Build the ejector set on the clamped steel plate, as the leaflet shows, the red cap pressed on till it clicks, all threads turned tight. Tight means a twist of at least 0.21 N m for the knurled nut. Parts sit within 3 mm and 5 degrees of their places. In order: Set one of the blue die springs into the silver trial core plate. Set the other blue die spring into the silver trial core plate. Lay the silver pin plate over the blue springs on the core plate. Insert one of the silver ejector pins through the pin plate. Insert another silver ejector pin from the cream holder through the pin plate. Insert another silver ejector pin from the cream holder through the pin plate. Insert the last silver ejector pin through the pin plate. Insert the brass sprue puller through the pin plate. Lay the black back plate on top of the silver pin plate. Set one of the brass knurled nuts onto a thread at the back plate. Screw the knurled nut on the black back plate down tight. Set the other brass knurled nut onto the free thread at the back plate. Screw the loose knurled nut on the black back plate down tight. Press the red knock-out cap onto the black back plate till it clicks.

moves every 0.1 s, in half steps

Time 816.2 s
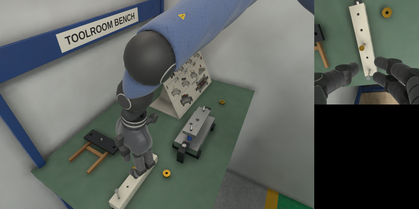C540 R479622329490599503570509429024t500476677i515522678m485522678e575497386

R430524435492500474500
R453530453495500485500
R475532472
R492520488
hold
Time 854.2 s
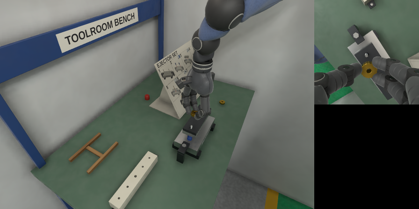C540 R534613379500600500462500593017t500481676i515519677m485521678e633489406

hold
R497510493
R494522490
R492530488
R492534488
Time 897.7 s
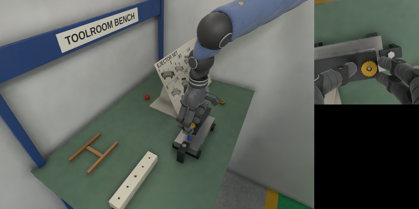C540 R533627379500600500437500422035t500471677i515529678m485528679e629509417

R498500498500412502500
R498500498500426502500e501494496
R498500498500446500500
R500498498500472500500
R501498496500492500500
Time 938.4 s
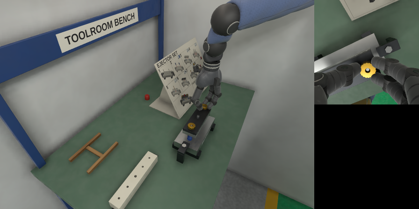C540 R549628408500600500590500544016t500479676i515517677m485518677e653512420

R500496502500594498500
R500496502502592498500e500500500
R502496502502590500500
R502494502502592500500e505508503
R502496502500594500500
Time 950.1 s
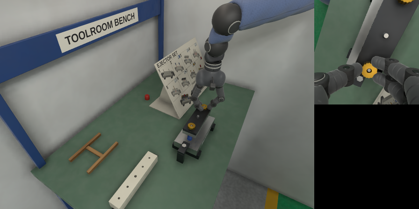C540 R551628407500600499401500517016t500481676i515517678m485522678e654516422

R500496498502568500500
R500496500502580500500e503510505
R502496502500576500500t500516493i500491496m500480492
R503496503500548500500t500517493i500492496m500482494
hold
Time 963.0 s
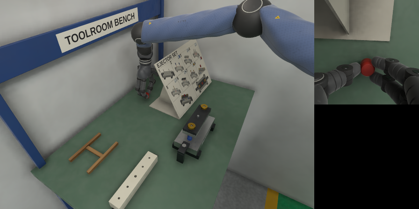C540 R482651463498600497444496417016t500478676i515518678m485516678e577540408

R473486453e475494482
R470494448e471498481
R470496448e476510487
R472498451e476510487
R472496451e473508484
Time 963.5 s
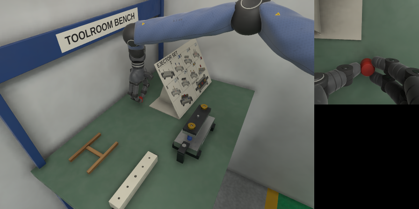C540 R473650451498600497444497417016t500478676i515518678m485516678e573537405

R470496450
R470496448
R470496448
R469492444498506500500
R465482435498512500500
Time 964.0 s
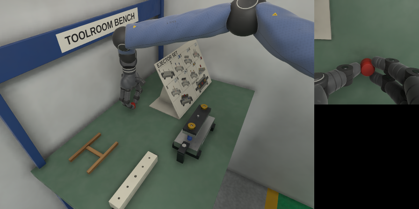C540 R465649437499600497442497418016t500478676i515518678m485516678e568537402

R490466436500516500500
R540452447500520500500e554464526
R581446458500524502500t500515494i500489496m500488496e590460548
R593446461500526500500t500517493i500488495m500487495
R591450459498528500500t500518493i500486495m500485495e587474540
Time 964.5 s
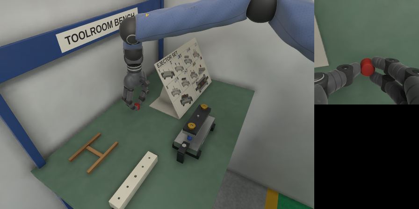C540 R476638423497600498427497432016t500479676i515518678m485516678e585528410

R586452455498528500500t500519492i500485494m500485494e583454524
R588452456498528498500e582452518
R590450456498530498500
R591452459498530498500e582468516
R591452459497530497500e581456506
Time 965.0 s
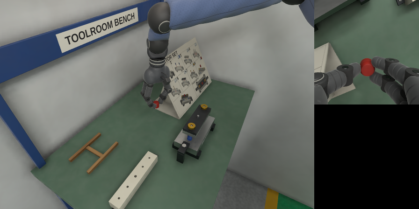C540 R500626412496600499411496454016t500479676i515518678m485516678e610516416

R591450457497530497500e580466508
R590452456498528498500e582478510
R590452456498526498500
R590454456498524498500
R589460458498522498500e580478499
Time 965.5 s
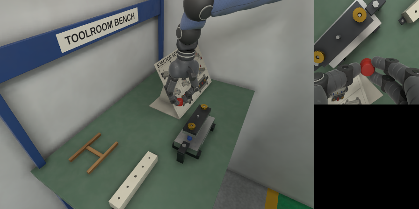C540 R525613400496600500402496479016t500479676i515518678m485516678e634509418

R587468460498520498500e576464488
R574482463498516498500e563482493
R551506472498510498500e540508505
R528518486
R511510494
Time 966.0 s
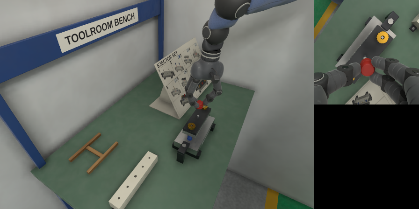C540 R541612393496600500400496491016t500479676i515518678m485516678e648506417

hold
R501496494
hold
hold
R500516500
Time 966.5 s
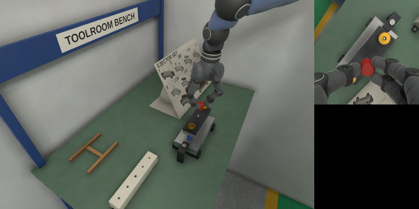C540 R542612392496600499400496491016t500479676i515518678m485516678e648506417

R502534500t500527487i500479491m500478490
R502536500502500500500t500530485i500477490m500476489
R500530500
R501522496i500476490e502514509
R501516496e503510507
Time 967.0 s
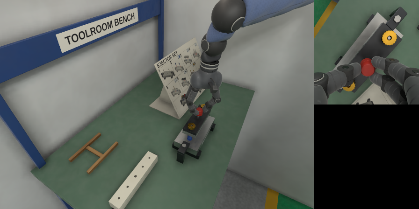C540 R542621393497600500400497491015t500480676i515518678m485516678e647510420

R501514496e503510507
R501514496e503512507
R500510498e503510505
R503508497
R503504497
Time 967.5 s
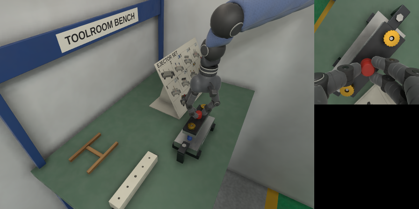C540 R542625393496600500400496491015t500480676i515517678m485516678e646512420

hold
hold
R501498496500500500500
hold
R503504497
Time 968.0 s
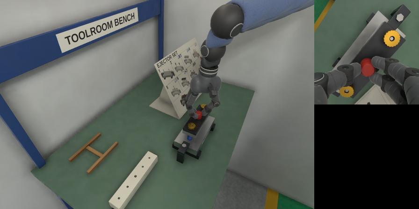C540 R542625393496600500400496491015t500480676i515517678m485516678e646512420

R503510497
R501514496
R501520496
R503524497
R503528497
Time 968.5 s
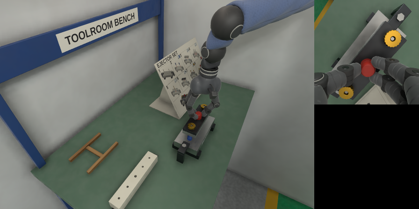C540 R542627393495600500401495491014t500480675i515517677m485516677e646513421

R503528497
R503528497
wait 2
R503522497t500524489i500481492m500480492
R503516497t500519493i500485495m500484495
R503512497t500513496i500489497m500489497
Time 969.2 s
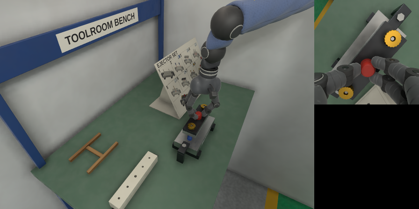C540 R542627393495600500401495491015t500480675i515517677m485516677e646514421

R503506497t500508498i500493498m500493498
R503502497t500506499i500495499m500494499
R503496497t500505499i500496499m500495499e502496498
R503494497t500504499i500497499m500496499
R501490496t500503499m500496499
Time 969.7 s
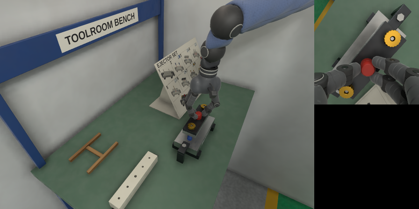C540 R542626393496600500400496491017t500478676i515519678m485517678e646512420

R501488496i500497499m500496499
R501486496t500502499m500496499
Ri500497499m500496499
Rt500502500
R501496496t500501500m500497499
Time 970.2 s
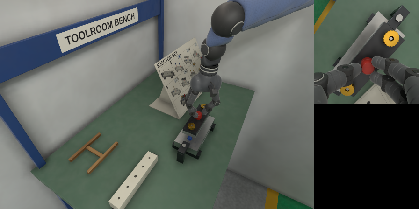C540 R542624393496600500400496491015t500480676i515518678m485517678e646511420

Rm500498499
Ri500499500
Ri500499500m500499500
Rt500499500i500501500m500501500
Rt500498500i500503500m500503500
R501496496t500496500i500504500m500504500
R501480496t500495500i500505500m500505500
R501458496502500502500t500488500i500512500m500514500
R503438497507500508500t500481500i500519500m500520499e529478490
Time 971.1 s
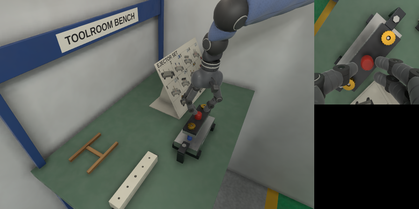C540 R542618393494600501401494491035t500470676i515527678m485527678e648510419

R506426493513500513500t500485500e542472487
R506426489518500518500t500492500m500510500e550478486
R509434488522500521500i500504500e556486490
R511442488523500524500e557490490
R513444487523500524500
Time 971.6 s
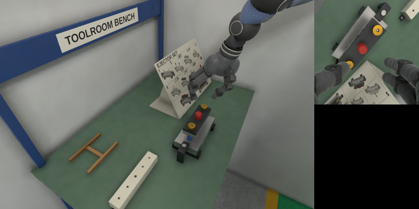C540 R544600391475595520403477488059t500458676i515540678m485540678e662503415

R516442481522500523500
R517442479520500523500
R516450481517500518500
R513462487512500513500e535496491
R506478491
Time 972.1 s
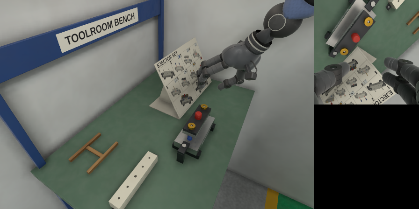C540 R548587388459585533409463484059t500458676i515540678m485540678e673500412

R501492494502500502500
hold
hold
R501496496
hold
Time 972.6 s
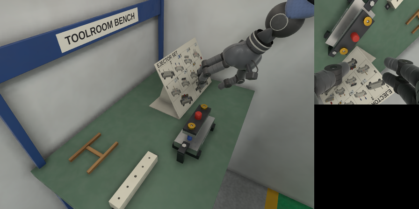C540 R548587388459585533409462484059t500458676i515540678m485540678e674500412

hold
hold
hold
hold
hold
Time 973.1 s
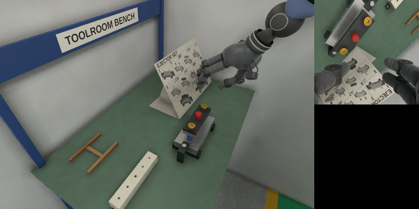C540 R548587388459585533409462484059t500458676i515540678m485540678e674500412

hold
hold
hold
hold
hold
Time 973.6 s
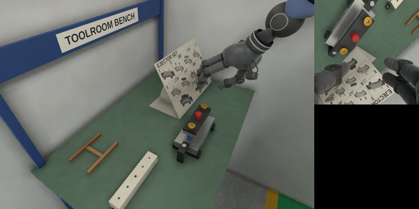C540 R548587388459585533409462484059t500458676i515540678m485540678e674500412

done
